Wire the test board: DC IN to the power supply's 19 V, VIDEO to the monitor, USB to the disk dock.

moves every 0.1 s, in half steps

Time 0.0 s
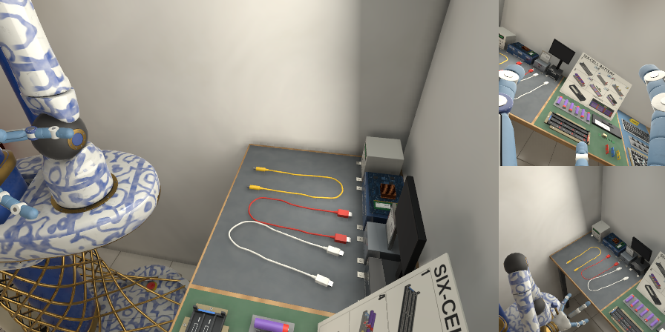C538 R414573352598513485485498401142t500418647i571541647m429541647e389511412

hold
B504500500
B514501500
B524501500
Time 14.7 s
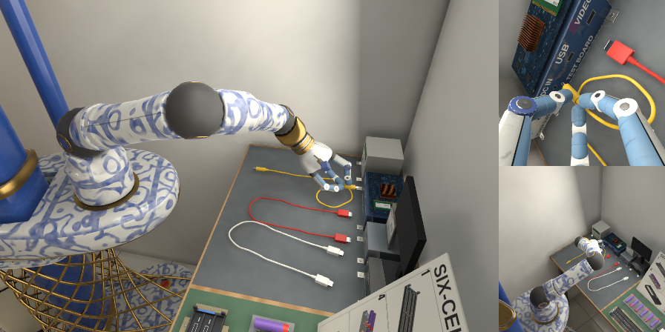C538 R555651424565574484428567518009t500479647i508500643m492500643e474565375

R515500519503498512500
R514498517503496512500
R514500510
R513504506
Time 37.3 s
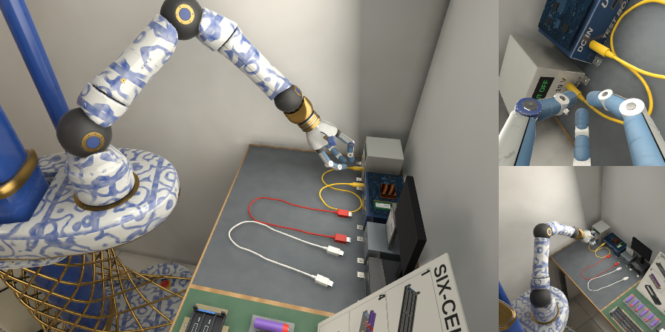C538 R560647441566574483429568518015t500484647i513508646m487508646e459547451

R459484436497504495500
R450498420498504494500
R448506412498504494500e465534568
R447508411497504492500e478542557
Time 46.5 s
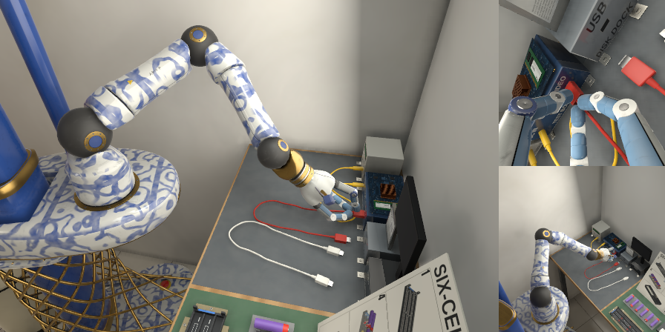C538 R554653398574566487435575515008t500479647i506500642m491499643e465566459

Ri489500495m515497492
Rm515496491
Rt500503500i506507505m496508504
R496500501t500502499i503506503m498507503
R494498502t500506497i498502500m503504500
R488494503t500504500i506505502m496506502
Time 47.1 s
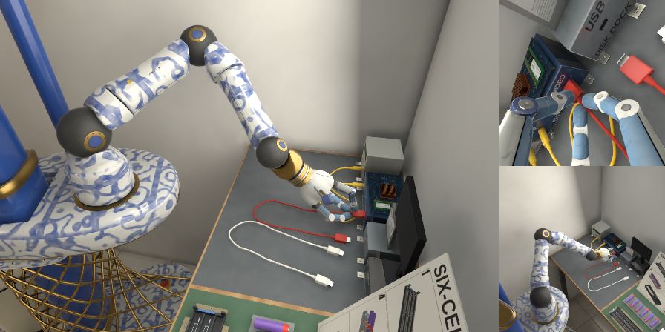C538 R553653398574566487435575515009t500482646i508504645m490504645e464566460

R481488500i505504502m495506503
R476474496500502500500i506504502m494506503
R472466487500504500500i503502501m498502501e482472505
R457474471498506501500i501500500m500499499
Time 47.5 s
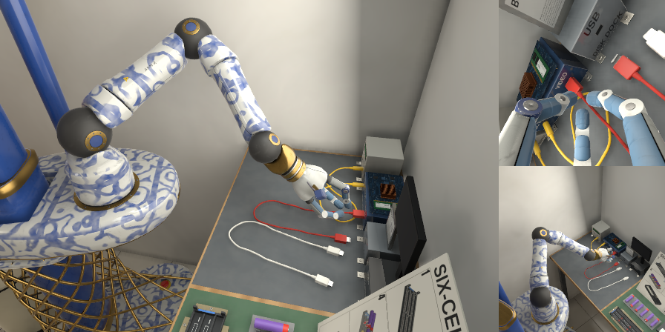C538 R548648397574566486436575516016t500485646i513508647m486509647e461561461

R440490455497508502500
R438508452496508501500
R445522459497506499500
R465522472498504501500
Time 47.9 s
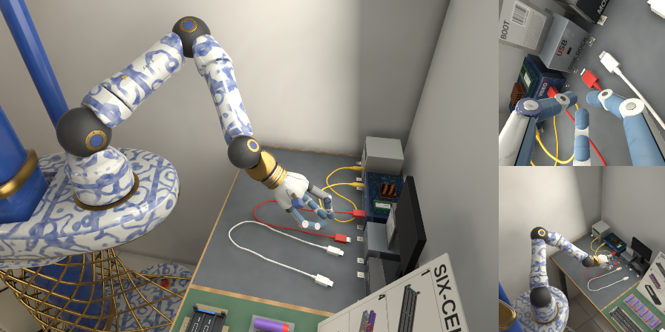C538 R535649388572566480436575517015t500485647i514508647m487508646e461562462

R483516485
hold
R500502500
hold
hold
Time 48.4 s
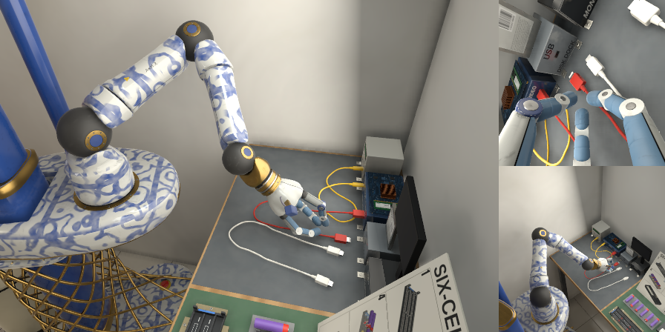C538 R533651386572567480436575517015t500485647i514508647m487508646e462564462

R506504498500502500500
R512510497
R520520494e515526497
R526526493500502500500e518534498
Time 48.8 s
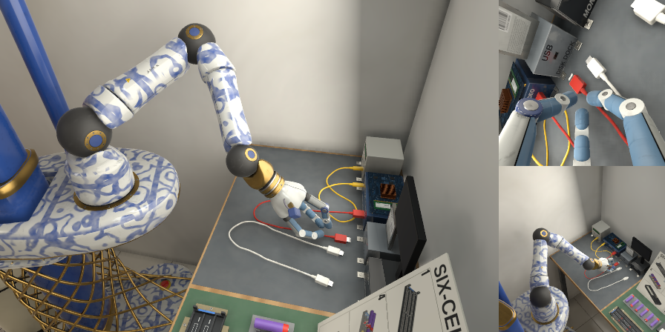C538 R536654385572567479436575518015t500485647i514508647m487508646e464567461

R527524494e517528494
R523520495
R516514495
R509510496
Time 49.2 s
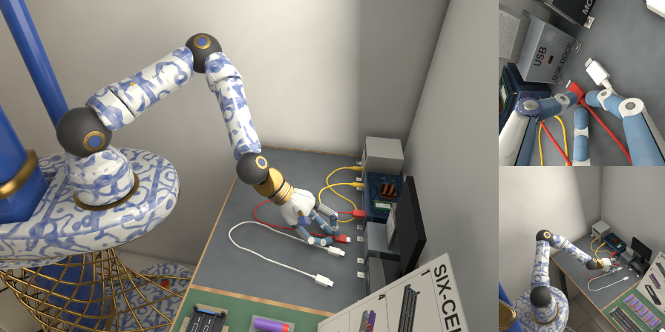C538 R540658384571567478436575519013t500485647i513506646m487506646e467571460

R506508498m500501501
R504506499i501503501m499503502
Ri501504502
Ri502505502m498505502
Ri502506502m498505502
R504508499m498506502
Ri502507503m498506503
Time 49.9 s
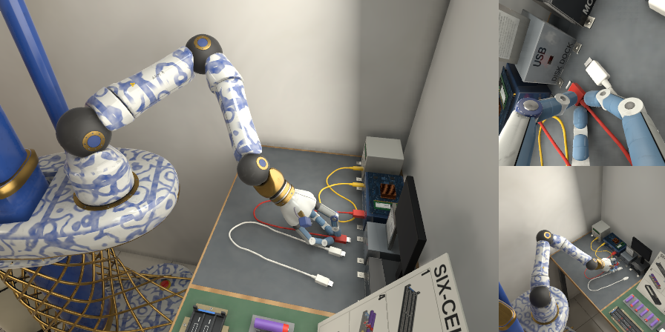C538 R541658384572566478436575519012t500485646i513505645m488505645e467572460

Rm497507503
Ri502508503
R504510499i503509503m497508503
hold
Rt500494500i490496497m510496497
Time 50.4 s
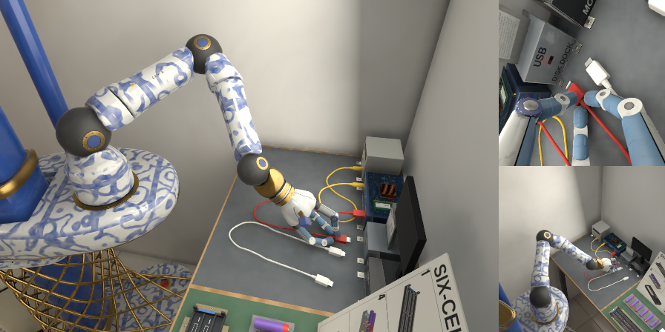C538 R541658384572566478436575519012t500485647i512505646m488505646e467572460

Ri479491486m521491486
hold
Ri486496491m514496491
Ri487499493m513499493
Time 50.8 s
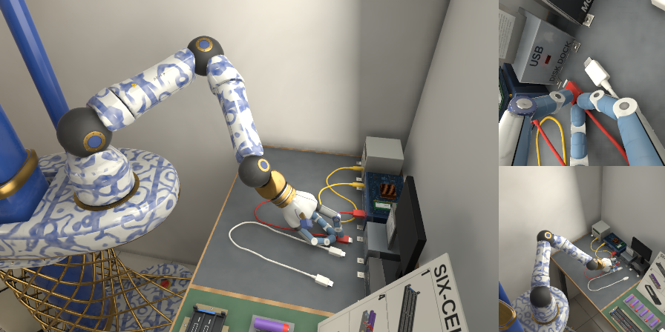C538 R541659384571567478436575519008t500479647i507499642m493499642e468573459

Rm512500494
hold
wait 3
R497490499
R496480498
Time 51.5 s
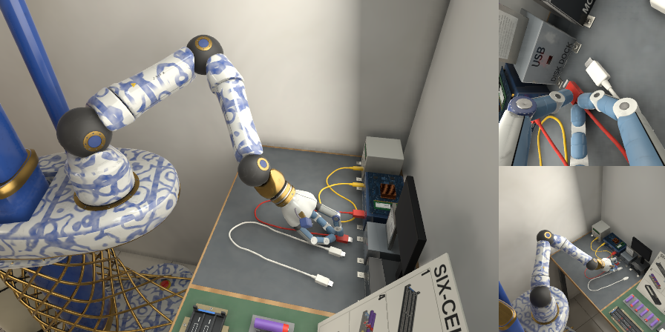C538 R541658384571567478436575518008t500479646i507499642m493499642e467572459

R491484494
R487492492
R488488493
R491478494
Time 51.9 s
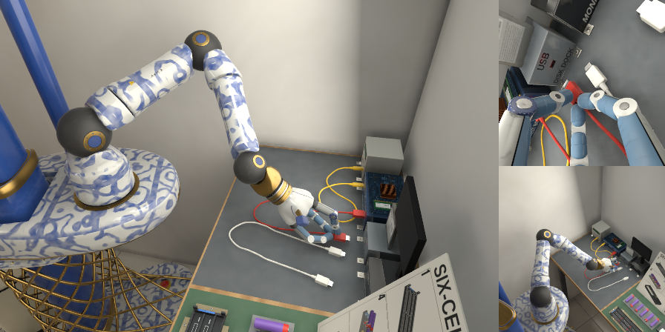C538 R539655383571567478436575518008t500479646i507499642m493499642e467569459

R495474484
R495476470500498500500
R494486447e525500465
R493496426500496500500e538512452
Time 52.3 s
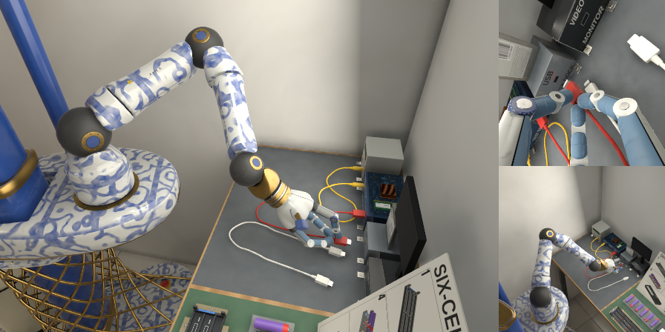C538 R537651374572567479436575518008t500479646i507499642m493499642e469566454

R492500414500496500500e544516436
R491502413500496500500e542516429
R494506421500496500500e537518433
R499508436e530518443
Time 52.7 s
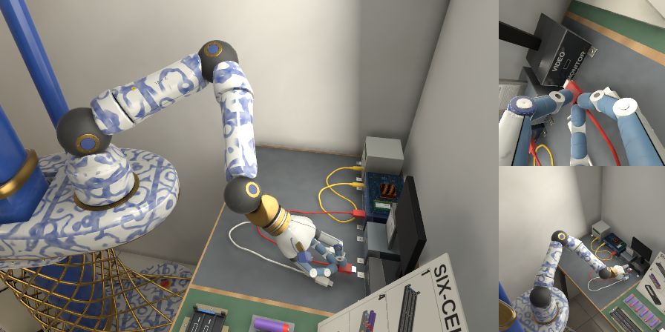C538 R536652357572567482435574516008t500479646i507499642m493499642e477569440

R504508459
R507508481
hold
hold
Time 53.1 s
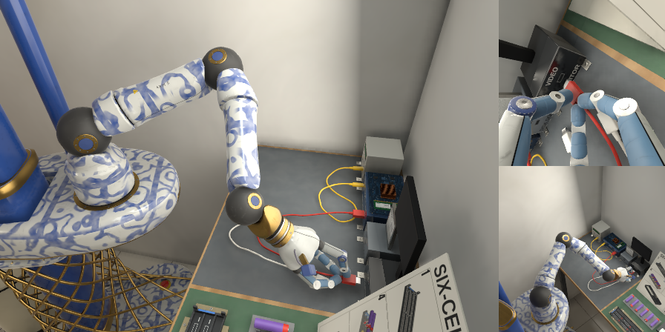C538 R537653353572567482435574516008t500479646i507499642m493499642e480571435

hold
R504496495502498496500
R509492492506498494500
R510496493507498496500
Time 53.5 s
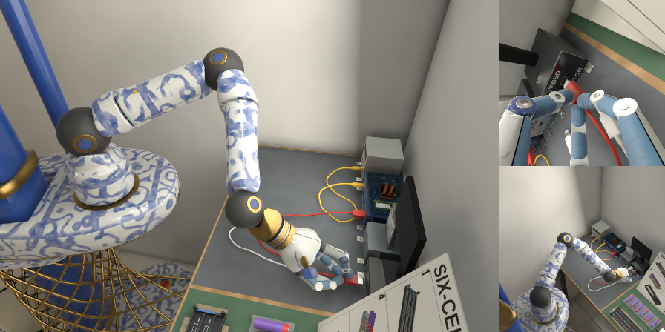C538 R538653352574565484437576517008t500479646i507499642m493499642e481571433

R512500500
R510504501
R508504502
R507500500
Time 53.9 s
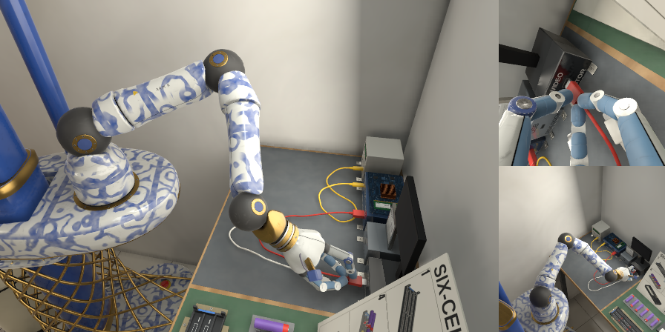C538 R540653352574565485437576518008t500479646i507499642m493499642e481572431

R506498498
R506498498
R509498499
hold
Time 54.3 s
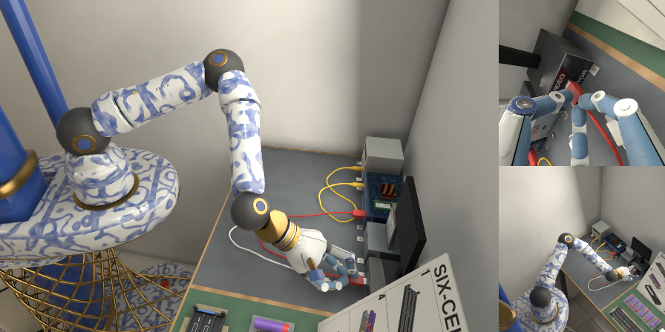C538 R541653352574565485437576518008t500479646i507500642m492501643e481571431

hold
hold
R508500497
R512500497
R515498497
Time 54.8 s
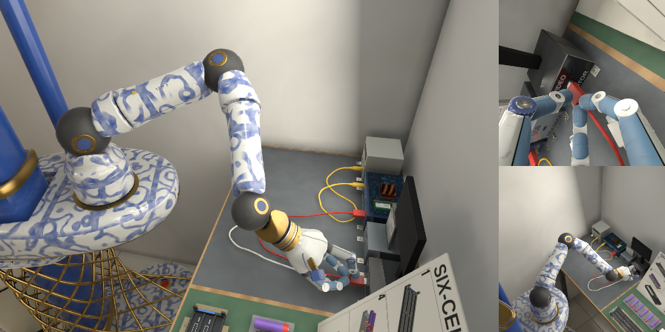C538 R541653351574565485437576518008t500479646i507501643m492502643e481571431

R515498497
R517500496
R519500497499500498500
R522500497
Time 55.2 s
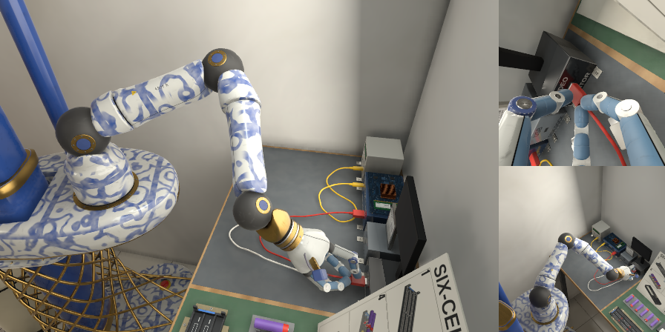C538 R542652351574565485437576518009t500479646i507503643m493504643e481571430

R522500497e503510501
hold
hold
R509502499
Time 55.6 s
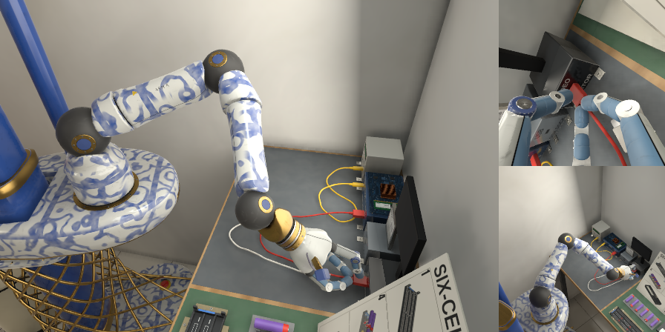C538 R543652351574565485437576518009t500479646i506504643m492504643e481572431

R503504501
R496506501
R491506501
Ri487498493m512498494
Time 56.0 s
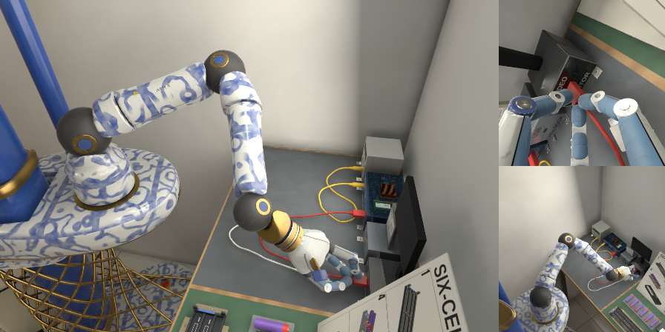C538 R542653351575565485437576517008t500479646i507500642m492500642e481572431

R496500501
hold
hold
R494500502t500505500i505507504m496507504
R491500501
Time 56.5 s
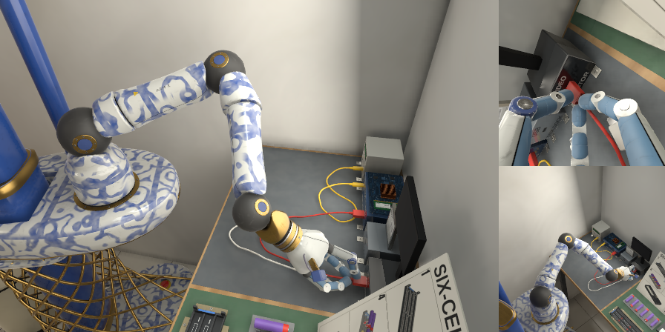C538 R542653351575565485438576517007t500481647i507502643m492502644e481572431

R485494503t500503500
R482486505t500502500i505504502m495504502
R483474511500502500500i503502501m497502501
R483466521500504500500m498501500e480472532
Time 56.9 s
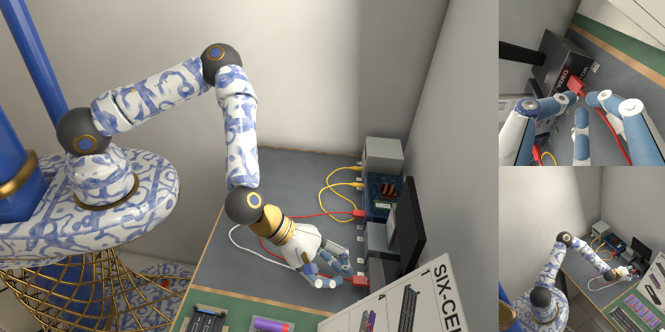C538 R538649353575565484438576518015t500484647i513507646m487508647e480569433

R479470545499508503500e469472558
R476482566498514504500
R472496582497516502500
R468510587497518502500e439490597
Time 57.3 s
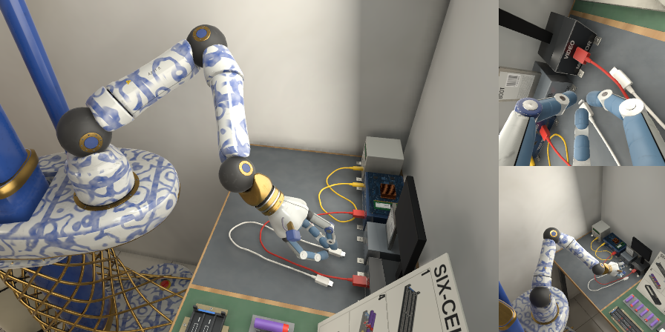C538 R532646368571566476439576523015t500484647i513508647m487508646e471563448

R470520579498516504500e445504584
R477526563498514504500
R486522538
R495514518
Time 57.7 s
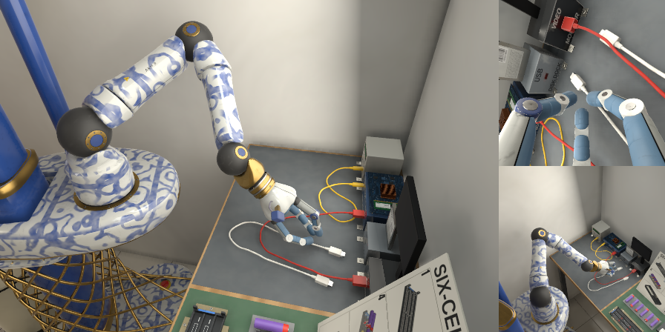C538 R528651379568566469439575526015t500484647i513508647m486508646e461565463

R499508506501502502500
hold
R500500500500500500500
hold
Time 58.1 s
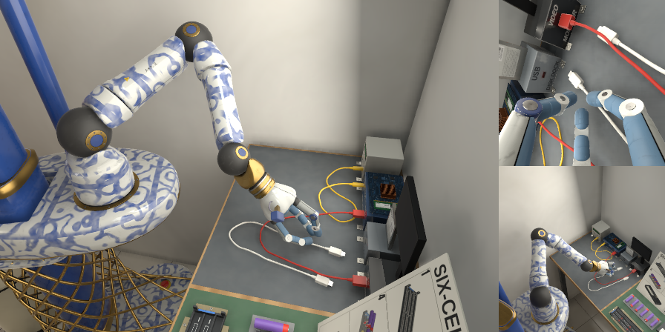C538 R528651379568567468439575527015t500484647i513508647m486508646e461565463

hold
R508504497
R515510493500502500500
R524518489500504500500
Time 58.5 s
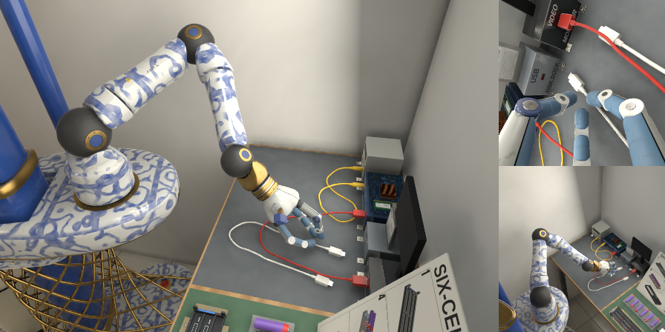C538 R530653378567567468439575528015t500484647i513508647m486508646e462566462

R530522488500504500500
R528524489
R522520490
R515514493
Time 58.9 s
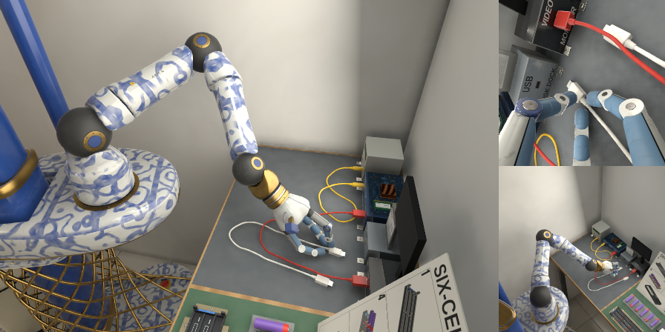C538 R536658376567567467440575528014t500484647i513507646m487507646e466570460

R509510496
hold
R505506497i501503501m499503501
Rm499504502
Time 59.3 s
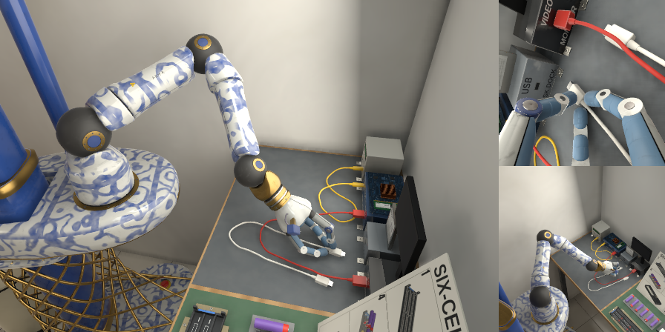C538 R536658375567567467440575528012t500484647i512505645m488505645e467571459

Ri502505502
R502504499t500495500i490496497m510496497
Ri480491487m520491487
hold
Ri486495490m515495490
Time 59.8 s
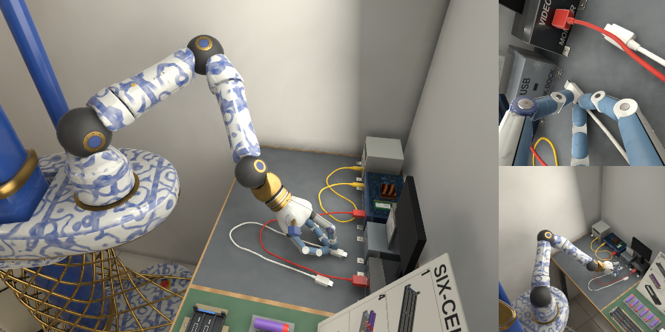C538 R537659375567567467440574528007t500480647i507499642m493499642e468572459

Ri487500494m513500494
hold
Ri488500494m512500494
hold
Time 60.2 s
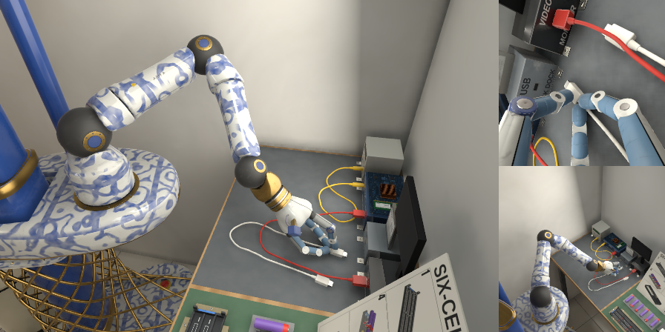C538 R537659375567567467440575528007t500480646i507500643m493500643e468572459

hold
hold
R500486500
R500470500
R498454501
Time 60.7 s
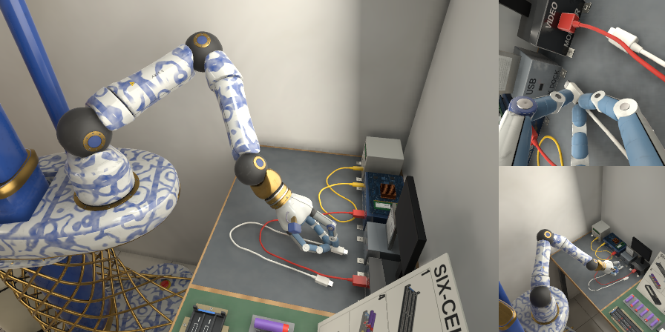C538 R537656375567567467440575528007t500480646i507500643m493500643e467569459

R502444506e477450498
R510450527500496500500
R518464550500492500500
R526482574500488500500
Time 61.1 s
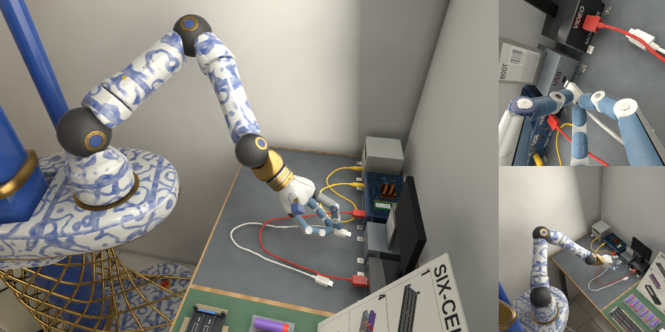C538 R539646381568567469439575527007t500480646i507500643m493500643e461559459

R532496589500486500500
R534502597500484500500
R534504597502482499500
R531510587502484499500
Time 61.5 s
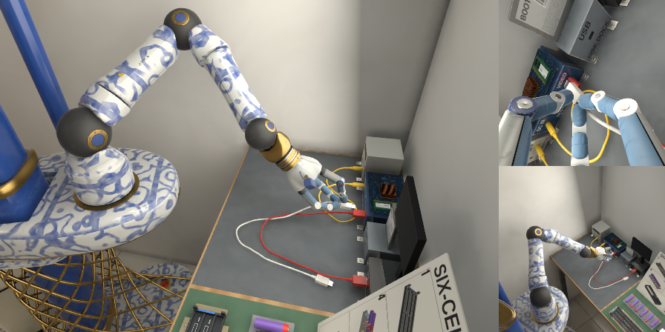C538 R546645401571567477436575519007t500480646i507500643m493500643e455557464

R526518576500488500500
R521526551500492500500
R516530525500494500500e508538516
R513526506e511534510
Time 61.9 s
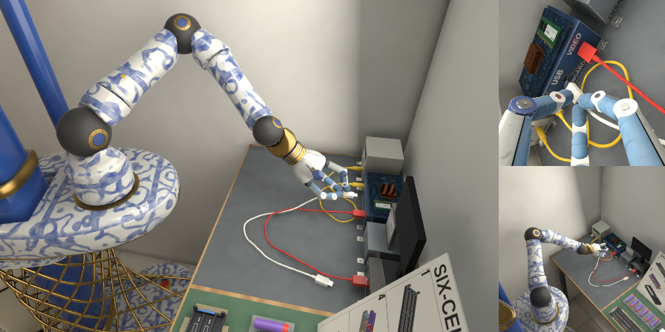C538 R551651413572567482435575515007t500480646i507500643m493500643e455562468

R510520501
R503510498
hold
hold
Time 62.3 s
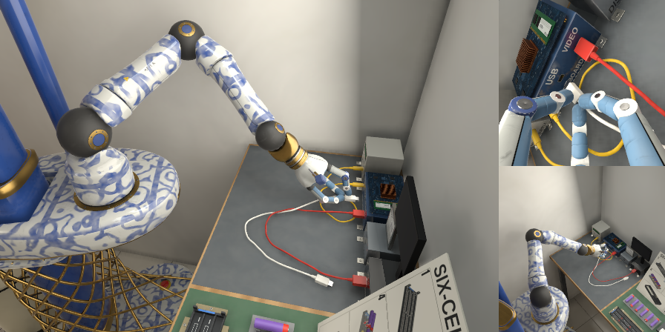C538 R552653413572567482435575515007t500480646i507500643m493500643e456565469

hold
R507494496504500502500
R513490491507500503500
R515492493
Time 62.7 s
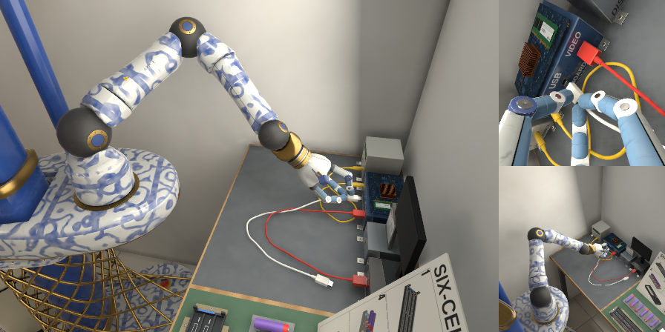C538 R554652412572568484434573517007t500480646i507500643m493500643e457563465

R512500500501498502500
R509502503
R508504502
R507502500
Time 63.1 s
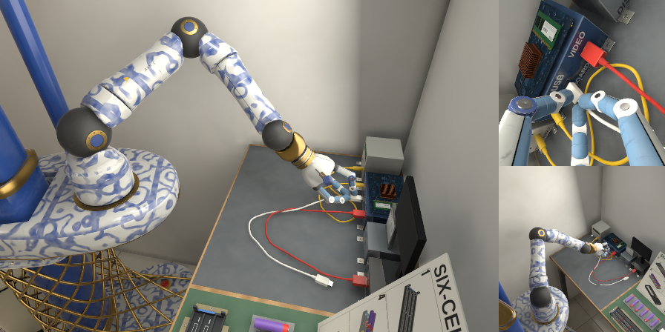C538 R556653412571568484434573516007t500480646i507500643m493500643e459562464

R508500497
R508498497
R509498496
hold
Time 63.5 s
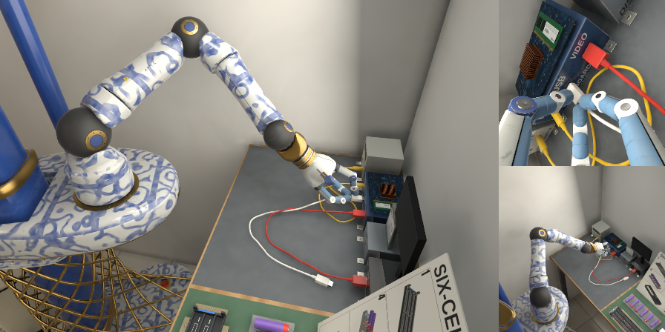C538 R556653412571568485433573516007t500480646i507502643m493502643e460562463

Ri488497493m512497493
R506500498
hold
hold
R511500498
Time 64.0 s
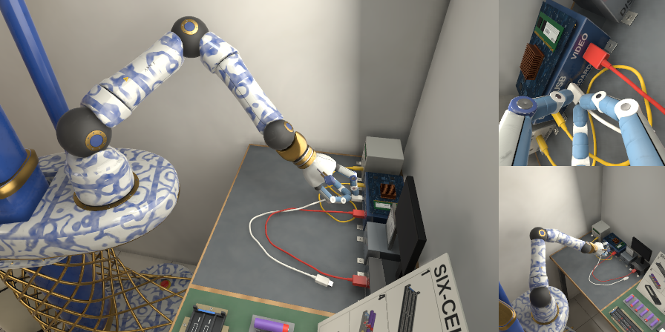C538 R556652412571569485433573516007t500480646i507502643m493502643e460562463

R512498497
R514498496
R517498496
R517500496
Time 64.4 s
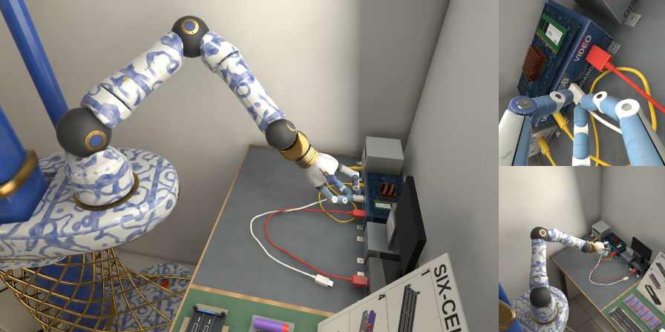C538 R558652412571569485433573516008t500480646i507503643m493503643e460561461

R516498495
R518500495
R520500494
hold
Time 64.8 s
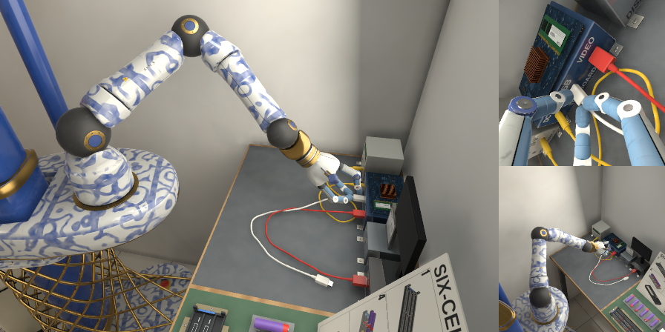C538 R558651412571569485433573516010t500479646i507506643m493506643e461560460

hold
R511504498
R504506499
R499506498
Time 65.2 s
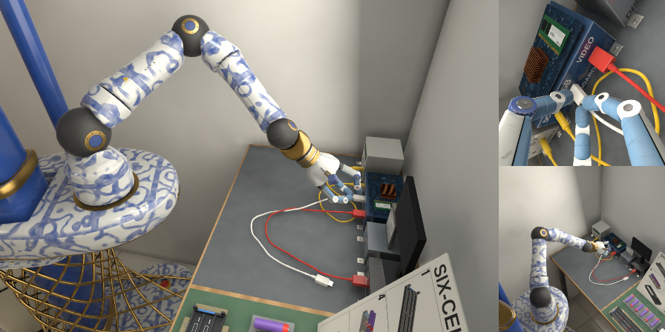C538 R558652412571569485433573517009t500479647i507505643m493505643e461561461

R496506501
R497504499
Rm512497493
Ri488498494m512498494
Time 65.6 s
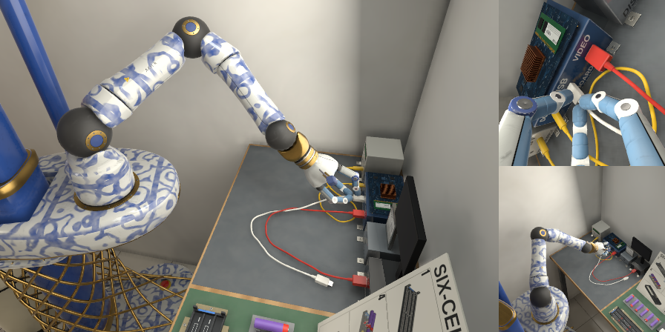C538 R558653412571568485434573516007t500479647i507501642m493501643e460562462

hold
Rt500503500i506506504m495506504
R497500499t500502500i503504503m497505503
R494500502t500506498i498501500m502501500
R488494503t500503500i504503502m496504502
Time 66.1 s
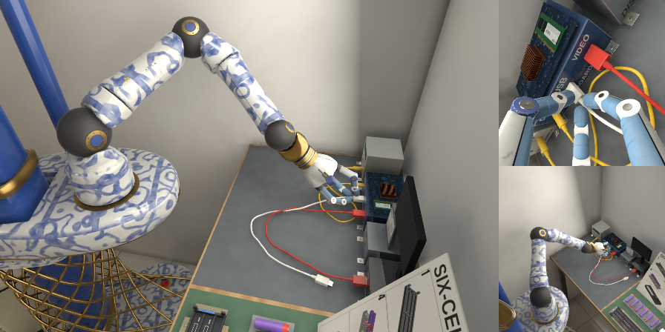C538 R557653412571568485434573516010t500482646i509505645m490505645e460562462

R482486502
R481474496500502500500
R479466485500504500500
R470468462500506500500
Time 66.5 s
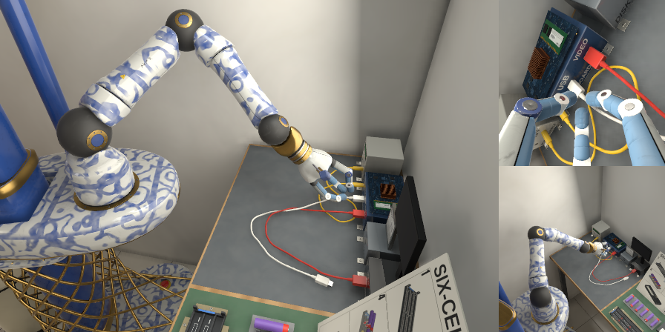C538 R553647411571568484434573517014t500484646i513507647m487508647e456557463

R459478441500510500500
R452492426500512500500
R449502421497512499500e508510502
R447506418497514499500e513518501
